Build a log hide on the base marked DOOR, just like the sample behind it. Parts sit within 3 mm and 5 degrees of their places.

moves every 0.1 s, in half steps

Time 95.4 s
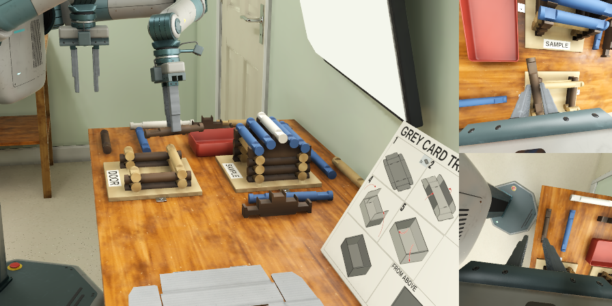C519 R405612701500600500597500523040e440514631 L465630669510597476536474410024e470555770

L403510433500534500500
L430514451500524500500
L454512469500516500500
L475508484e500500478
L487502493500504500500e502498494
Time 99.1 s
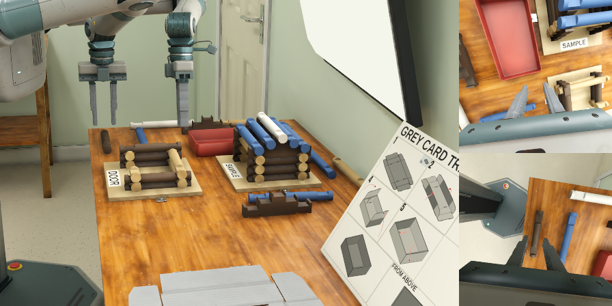C519 R415637707500600499597500523040e448533639 L473632694503598482518482403040e466555789

L567506604510504501500e473502570
L568506606508504501500e471498568
L568506606508504501500
L568508606508504499500
L569506603510504499500
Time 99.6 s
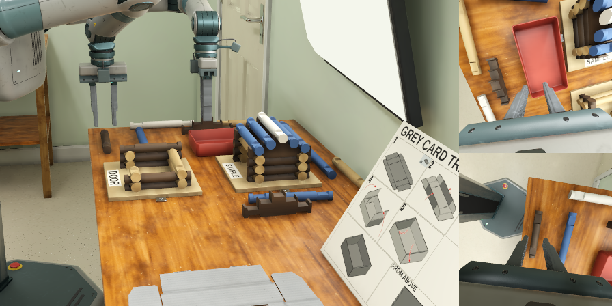C519 R415638708500600500597500523040e448533640 L488634716501599488515488402040e460555804

L569506603510504499500
L567506604510504501500
L568506606508504499500e482500529
L568506606508504499500
L567506604508504499500
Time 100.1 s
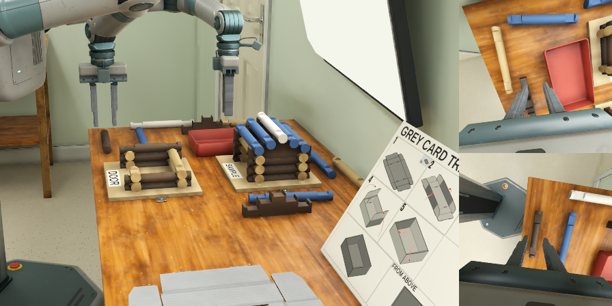C519 R415638708500600500597500523040e448534639 L503636739501600493512493401040e455556812

L563504596510502499500
L558504586508502499500
L547502573508502499500
L538502559506502500500
L525502540
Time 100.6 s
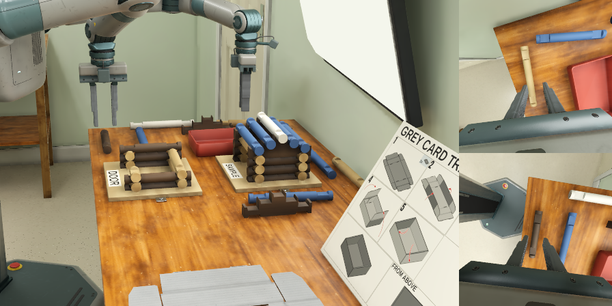C519 R415638708500600500597500523040e448533639 L515637757500600498510498401040e453558815

L516500527
L507498514
hold
L500498500
hold
hold
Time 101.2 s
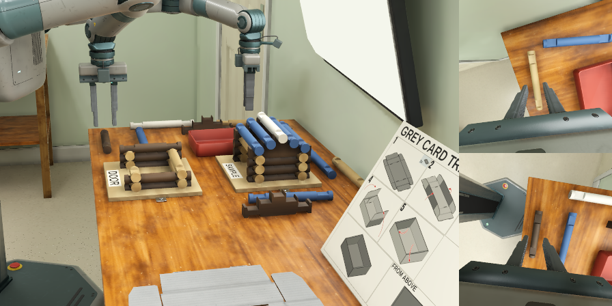C519 R415638708500600500597500523040e448533639 L518637760500600499510499401040e453558815

hold
R496520498
R496540498
R496558498e509540515
R498562498
R498552498
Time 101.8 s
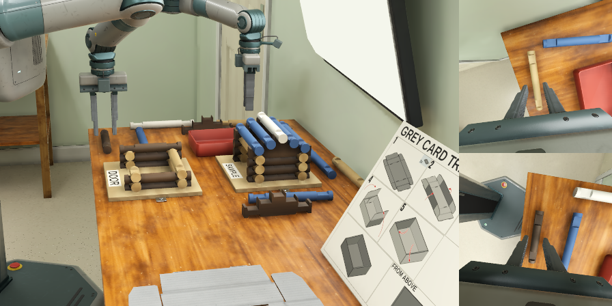C519 R415646708500600499597500523040e449539642 L518638760500600499510499401040e453558815

R498540498
R498522498
R498510498500498500460
hold
R500498498
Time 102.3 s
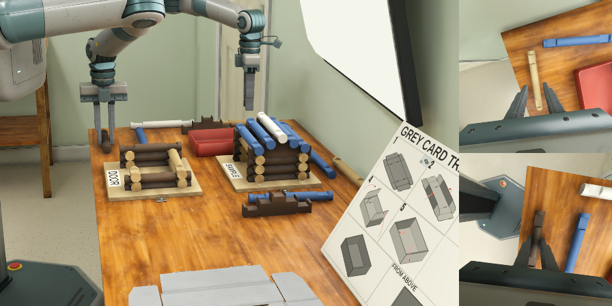C519 R415651708500600499597500524023e450543643 L518638760500600499510499401040e453558815

hold
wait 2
R498496498
R498486498500502498500
R501472492500504498500
R512458471500516500500
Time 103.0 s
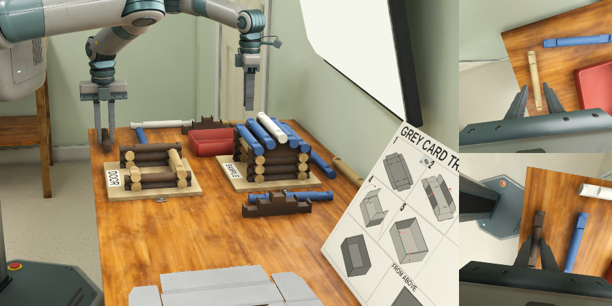C519 R415650707501600499597500523023e450542642 L518638760500600499510499401040e453558815

R526450446500532500500
R544442415500550500500
R557436392500562500500e474444359
R564434377498570500500
R565434373498572500500
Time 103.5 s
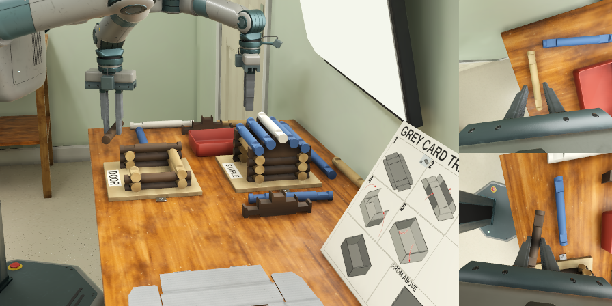C519 R425638690500600500599500488023e446532618 L518638760500600499510499401040e453558815

R567440369498574500500
R571450367498574500500e435466350
R573466365498574500500e432480360
R577478362500572498500e429494369
R577492362500570498500e429508377
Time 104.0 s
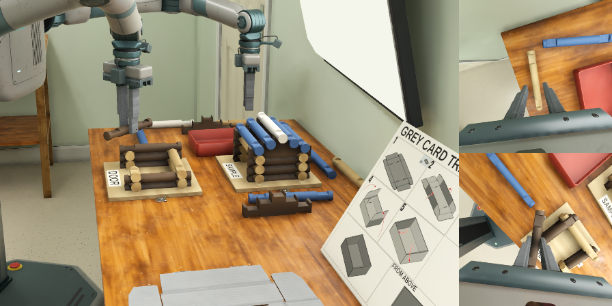C519 R440628662499600499579500438023e432525586 L518637760500600499510499401040e453558815

R576500360500570498500e430516389
R577508362500568498500e437522406
R573514369500566498500e444526420
R564518383500558498500e456526439
R551520402498548498500
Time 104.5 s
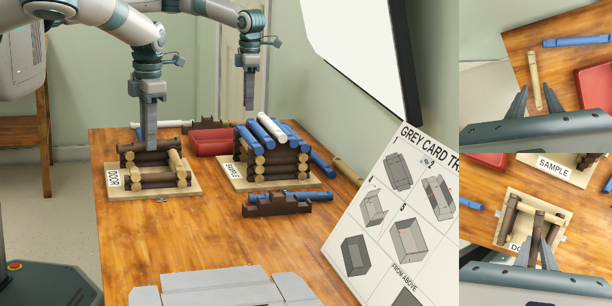C519 R456630634500600501540501408023e418529565 L518637760500600499510499401040e453558815

R535518429498534498500
R523514454498524498500
R510508477
hold
hold
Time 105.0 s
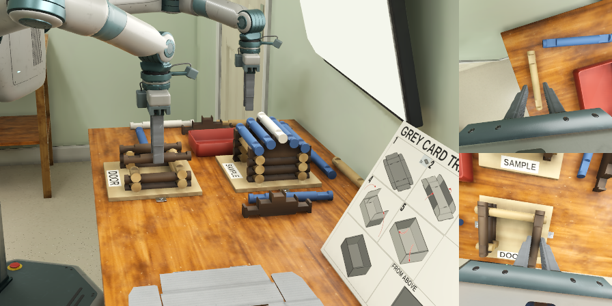C519 R461633624500600500523500403023e415532561 L518637760500600499510499401040e453558815

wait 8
R498498500
hold
hold
hold
hold
R498508500 L498518498e504504494
R498518502 L498540498
R498526500 L498558498
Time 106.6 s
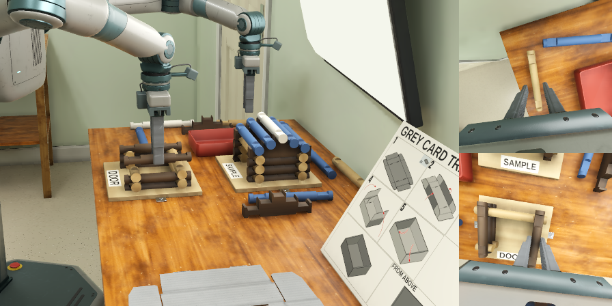C519 R461634624500600500523500403023e415533561 L518640760500600499510499401040e453558815

R498528500 L498560500
R498522500 L498552500
R498516500 L496538500
L498520500
R498502500500500500511 L498508500500500500460
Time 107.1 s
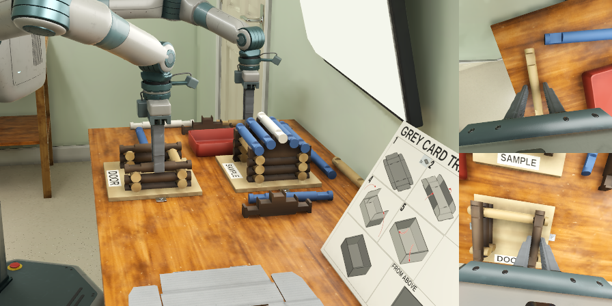C519 R461639624500600500523500403023e416535561 L518651760500600499510499401040e454564814

hold
R498496500 L500498500
R498494498
R498490498
R496482500
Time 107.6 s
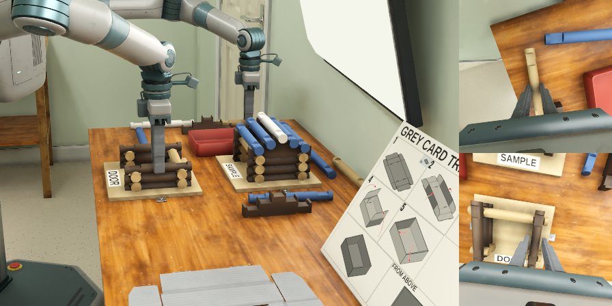C519 R461638624500600500523500403034e416535561 L518651760500600499510499401022e454564814

R498470500 L498496498
R504458500 L496484498500502500500
R516452501500500500503e498474506 L494468494502504500500
R542460501e513482519 L479444481502518502500
R570472503e532492534 L459426461502534504500
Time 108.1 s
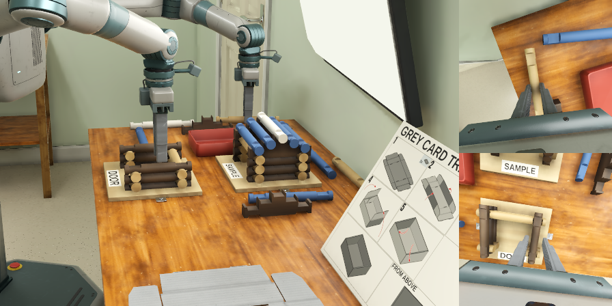C519 R464631624500600500523500403037e416531562 L517647759500600500507500400022e454562814

R602486503e549510547 L437418430502550506500
R621496506e560520558 L423420405503556508500
R617508504e558530556 L416438382502556506500
R598520501e552534551 L415456368500552504500
R568522499 L412472360500548502500
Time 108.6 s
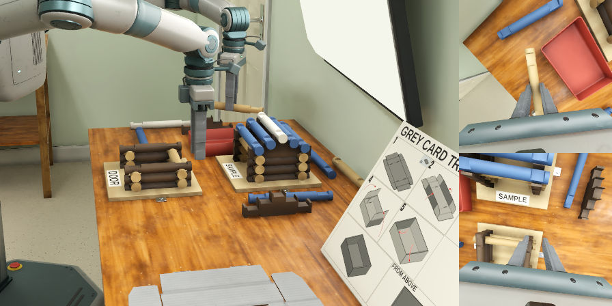C519 R487631625499600500523500403037e426535572 L502633740497600503470502405022e457554808

R544518499 L414478356498544500500e540484419
R520512501 L414484356498542500500e542486409
R508504499 L414486356498542500500
L414490358498542500500
L416490356498542500500
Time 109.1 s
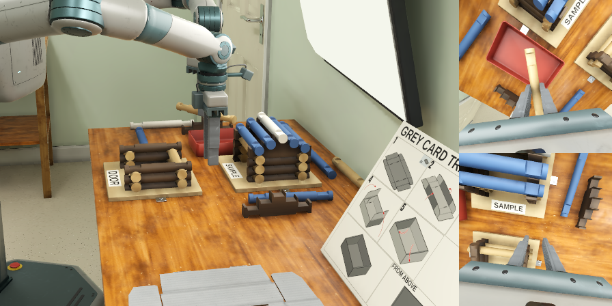C519 R493633625500600500523500403037e429537575 L484629709498600503441501419022e465551789

L416492356496542498500e533498375
L418490355496542498500e527492372
L416490358496542498500
L416490358496540500500
L416492358498540500500
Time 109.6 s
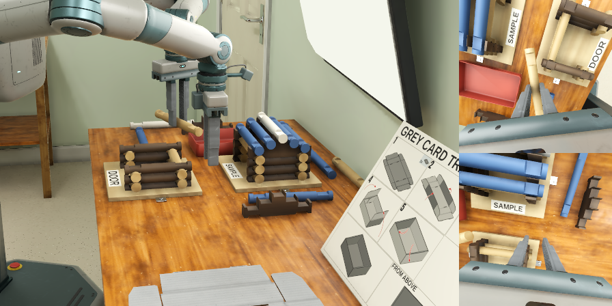C519 R493633625500600500523500403037e429537575 L467628678500600502419501441022e471549761

L416494358498540500500
L416496360498540498500e490502352
L418500365496540498500e482504361
L428506381496536500500
L439512402496530500500
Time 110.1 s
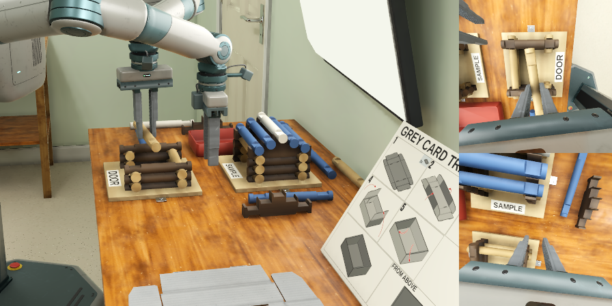C519 R493633625500600500523500403037e429537575 L450628649500600501406501467022e469550730

L455512431498522500500
L469510456498514500500
L482506477
hold
hold
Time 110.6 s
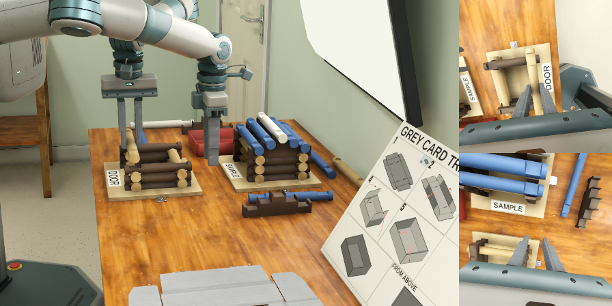C519 R493633625500600500523500403037e429537575 L443630639500600500403500477022e466552720

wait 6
R498498504 L500498506
hold
hold
hold
hold
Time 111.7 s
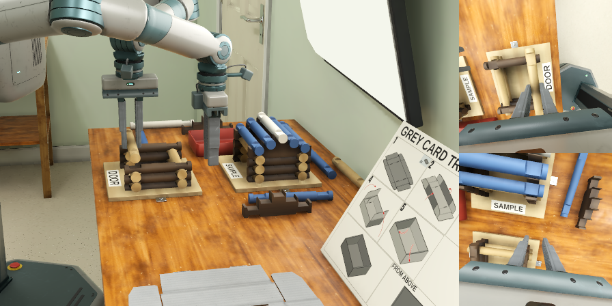C519 R493633625500600500523500403037e429537575 L444630639500600500403500477022e466552720

R498486502 L498508502
R498470502 L498516502
R498440502 L498524502
R498416502 L498526502
R496404502 L498522502
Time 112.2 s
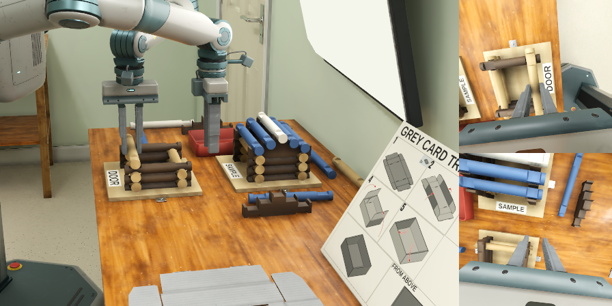C519 R493624625500600500523500403037e428534575 L444634639500600500403500477022e466555720

R496406502e486454505 L498516502
R496426502
R498448500 L498502502500500500511
R498472500 L498498502
L498496502
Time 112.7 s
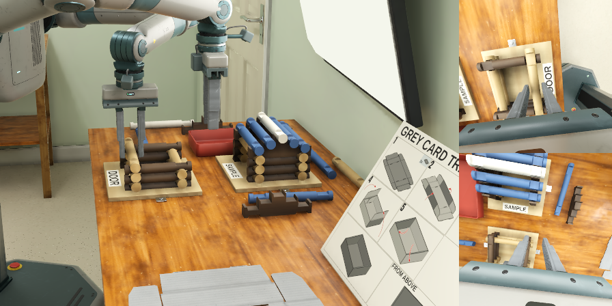C519 R493611625500600500523500403037e425526575 L444636639500600500403500477033e466556720

L498494502
L498490502
L498482502
L500472504
L501460510500498498500
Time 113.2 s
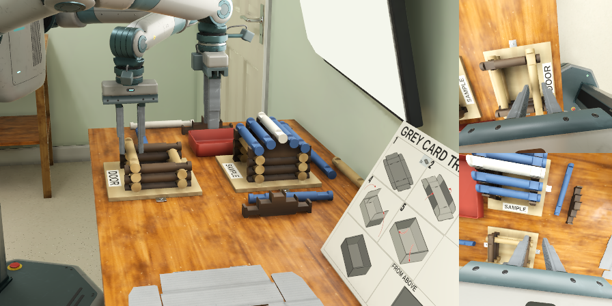C519 R493611625500600500523500403037e425526575 L444633639500600500403500477033e466555720

L505454520500496500506
L513458543500486500500e511472545
L523468571500478500500e517474573
L533482600500466500500e521480599
R498498504 L541492621500460500500
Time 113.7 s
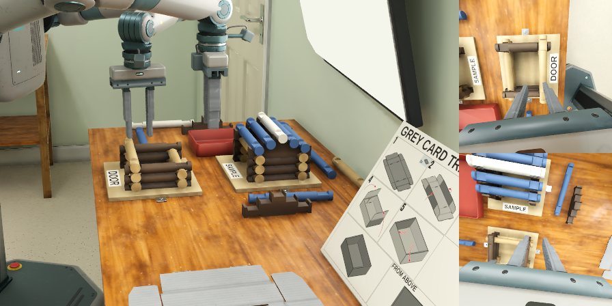C519 R493611625500600500523500403037e425526575 L448626652500600500407500463039e469549731

L547498633500456500500
L550502637500454500500
L550504637500454502500
L548506637500454502500e494500641
L548506637502454502500e488504637
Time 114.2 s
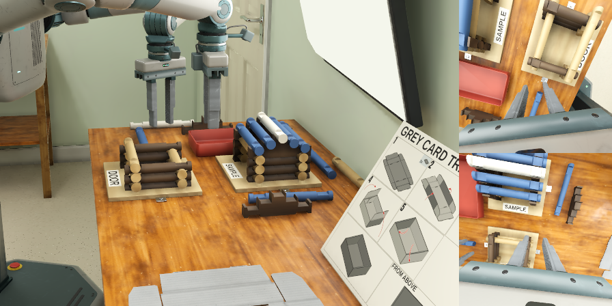C519 R493611625500600500523500403037e425526575 L459627680500600499425499434039e471549761

L550504637502454500500e479502636
L550504637502454500500e472506638
L550506637500454500500e465510631
L548506637502454500500e459510627
L550506635502456500500e454510619
